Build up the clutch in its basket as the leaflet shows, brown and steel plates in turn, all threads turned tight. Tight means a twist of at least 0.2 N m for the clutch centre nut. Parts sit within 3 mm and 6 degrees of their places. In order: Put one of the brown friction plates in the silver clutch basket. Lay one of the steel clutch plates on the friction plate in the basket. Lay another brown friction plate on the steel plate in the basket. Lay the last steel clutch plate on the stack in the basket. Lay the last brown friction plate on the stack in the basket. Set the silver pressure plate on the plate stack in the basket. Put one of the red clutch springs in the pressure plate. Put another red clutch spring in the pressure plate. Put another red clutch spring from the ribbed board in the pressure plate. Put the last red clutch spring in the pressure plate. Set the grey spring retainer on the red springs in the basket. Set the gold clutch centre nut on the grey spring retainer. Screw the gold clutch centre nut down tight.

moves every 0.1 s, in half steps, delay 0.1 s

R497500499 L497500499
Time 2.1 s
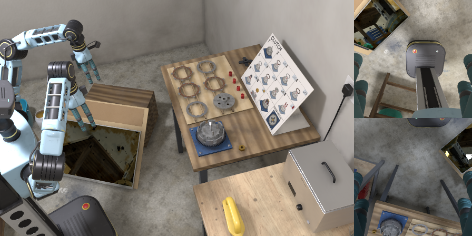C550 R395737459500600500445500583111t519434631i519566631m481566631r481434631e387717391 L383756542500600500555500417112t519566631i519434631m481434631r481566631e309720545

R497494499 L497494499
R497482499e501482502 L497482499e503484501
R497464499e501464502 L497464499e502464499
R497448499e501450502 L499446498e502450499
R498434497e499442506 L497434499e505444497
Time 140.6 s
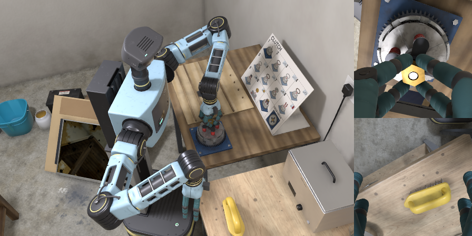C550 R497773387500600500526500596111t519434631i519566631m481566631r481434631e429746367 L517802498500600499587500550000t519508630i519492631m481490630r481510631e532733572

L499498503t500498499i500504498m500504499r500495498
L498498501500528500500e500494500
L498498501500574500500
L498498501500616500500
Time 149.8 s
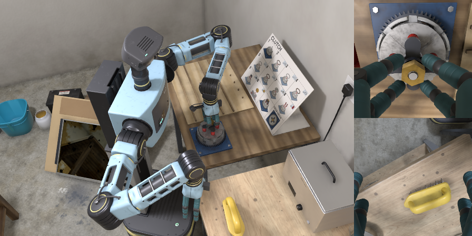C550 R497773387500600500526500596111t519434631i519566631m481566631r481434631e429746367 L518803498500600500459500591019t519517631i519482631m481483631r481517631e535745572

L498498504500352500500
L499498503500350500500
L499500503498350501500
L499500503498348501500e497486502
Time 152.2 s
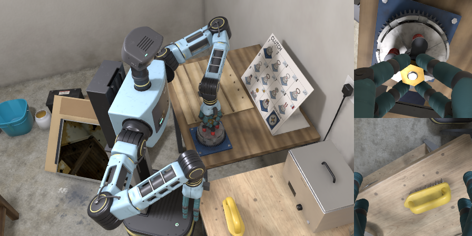C550 R497773387500600500526500596111t519434631i519566631m481566631r481434631e429746367 L518803498500600500588500548006t519512631i519490631m481489631r481510632e533734572

Li500499500m500504500r500500499
Lm500505500r500500499
L497500502500526500500m500505500
L498500504500572500500t500497499i500506498m500504498r500494498
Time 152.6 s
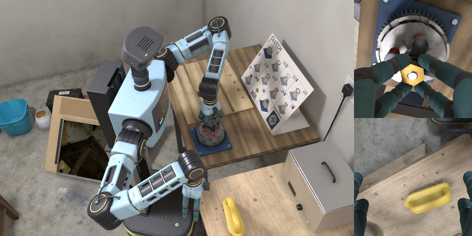C550 R497773387500600500526500596111t519434631i519566631m481566631r481434631e429746367 L518803498500600500589500546008t519513631i519489631m481493632r481510631e533734572

L498500504500614500500t500494498i500510496m500507496r500489496
L498500504500640500500e503510505
L498498504500648500500
L499498503499652498500
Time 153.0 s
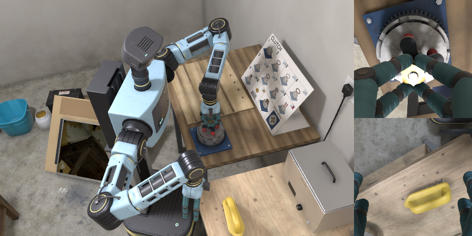C550 R497773387500600500526500596111t519434631i519566631m481566631r481434631e429746367 L517803498500600500597500477000t519509630i519492630m481494630r481507631e533736572

L499498503499652498500
L499498503499652498500
L499498503499652498500e501508502
L499498503500652500500
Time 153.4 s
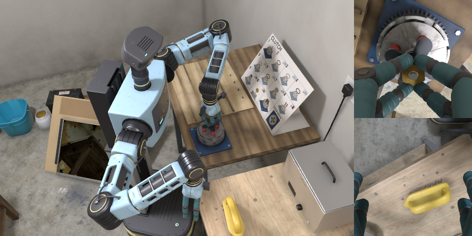C550 R497773387500600500526500596111t519434631i519566631m481566631r481434631e429746367 L517803498500600500554500416000t519509630i519492630m481494630r481507631e534738572

L499498503500652500500
L499498503499652498500
L499498503499652498500
L499498503499652498500e501510502
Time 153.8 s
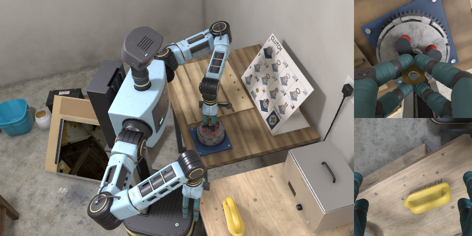C550 R497773387500600500526500596111t519434631i519566631m481566631r481434631e429746367 L517803498500600500470500405000t519509630i519492630m481494630r481507631e534740572

L498498501499652498500
L498498501499652498500
L498498501499652498500
L498498501500652500500e502506499
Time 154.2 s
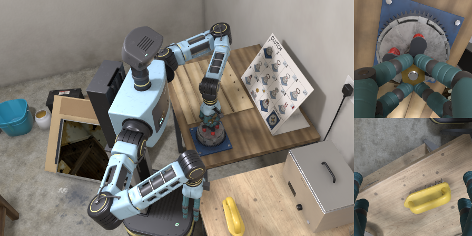C550 R497773387500600500526500596111t519434631i519566631m481566631r481434631e429746367 L518803498500600499404500472000t519509630i519493630m481494630r481507631e535743573

L498498501500652500500
L498498501500652500500
L497498502499652498500
L497498502499652498500e501508502
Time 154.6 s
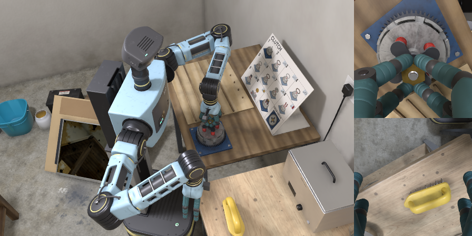C550 R497773387500600500526500596111t519434631i519566631m481566631r481434631e429746367 L518803498500600500417500556000t519509630i519492630m481494630r481507631e535744572

L497498502499652498500
L497498502500652500500
L498498504500626500500t500500499i500505498m500504498r500493497
L498498504500582500500t500503500i500499499m500498499r500500498
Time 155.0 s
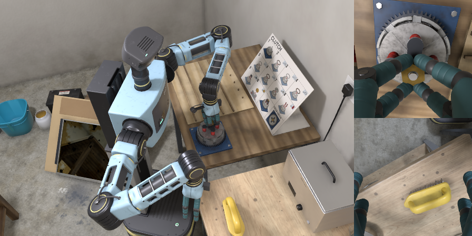C550 R497773387500600500526500596111t519434631i519566631m481566631r481434631e429746367 L518803498500600500487500599000t519509629i519492631m481493630r481507631e535746573

Lt500507501i500493500m500492500r500507500
L497498502500510500500t500508502i500491500m500490501r500510500
L498498501500472500500i500492500m500490501r500510500e500492500
L498500501500426500500i500496501m500494501r500505501
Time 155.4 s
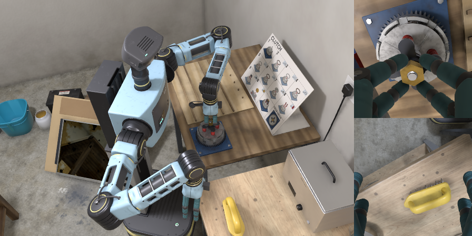C550 R497773387500600500526500596111t519434631i519566631m481566631r481434631e429746367 L517803498500600500499500600016t519516631i519484631m481485631r481515631e535746573

L499500503500386500500m500498500r500502500
L499500503500364500500
L499500503500358500500e498488501
L498500501500356500500
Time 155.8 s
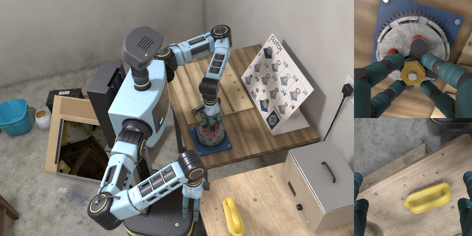C550 R497773387500600500526500596111t519434631i519566631m481566631r481434631e429746367 L517803498500600500435500576019t519517631i519483631m481483631r481517631e535745572

L498498501500356500500
L499498503500354500500
L499498503498354501500e497488502
L499500503498354501500
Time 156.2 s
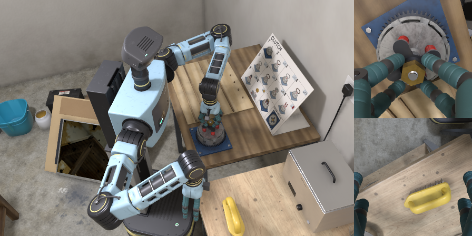C550 R497773387500600500526500596111t519434631i519566631m481566631r481434631e429746367 L518803498500600500400500503019t519517631i519483632m481483631r481517631e535743572

L497500502498356501500
L498500504500356500500
L499498503500356500500e498488497
L499498503500354500500
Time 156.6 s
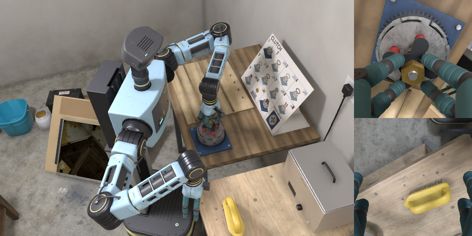C550 R497773387500600500526500596111t519434631i519566631m481566631r481434631e429746367 L518803498500600500431500428019t519517631i519483632m481483631r481517631e534741573

L498500501500354500500
L497500502500354500500
L498500501500356500500e499488498
L499498503498356501500
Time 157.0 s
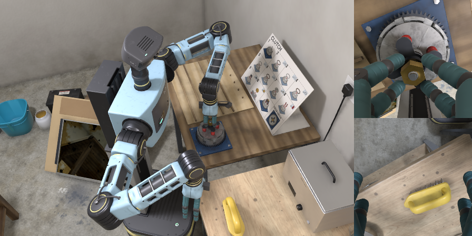C550 R497773387500600500526500596111t519434631i519566631m481566631r481434631e429746367 L517803498500600500497500400019t519517631i519483632m481483631r481517631e534740572

L499498503498356501500t500495500i500506499m500504500r500496500e496484500
L498500504499354503500
L497500502501380502500t500495500i500506500m500504500r500496500
L498500501501424502500t500495500i500505500m500504500r500496500
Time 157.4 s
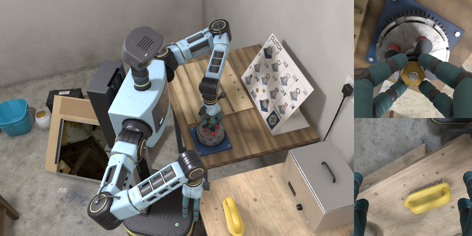C550 R497773387500600500526500596111t519434631i519566631m481566631r481434631e429746367 L517803498500600499577500437009t519512631i519488631m481486631r481514631e534737572

Lt500495500i500505500m500505500r500496500
L499500503500488500500t500495500i500505500r500496500
Lt500495500i500501500m500505500r500496500
Lm500505500r500496500
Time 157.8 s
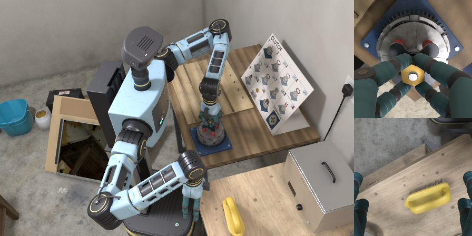C550 R497773387500600500526500596111t519434631i519566631m481566631r481434631e429746367 L517803498500600500586500450000t519507632i519491632m481490631r481510631e534737572

Li500499500m500505500r500501500
L498500501500508500500t499497498i500505498m500503498r500497498
L498500501500546500500t499494497i500510496m500508496r500492497
L498500501499590498500i500510496r500491497e501504497
L498498501499624498500t500496498i500507497m500505498r500494498
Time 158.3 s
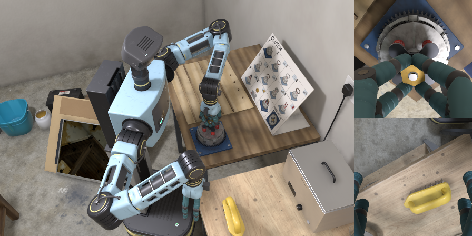C550 R497773387500600500526500596111t519434631i519566631m481566631r481434631e429746367 L518803498500600500579500438000t519505631i519492631m481493631r481509631e534738572

L497498502499638498500i500507497
L498498504499642498500t500495498i500508497m500506498r500494498
L498498504500644500500i500509496m500506497r500493497e502510503
L499498503500644500500m500507497
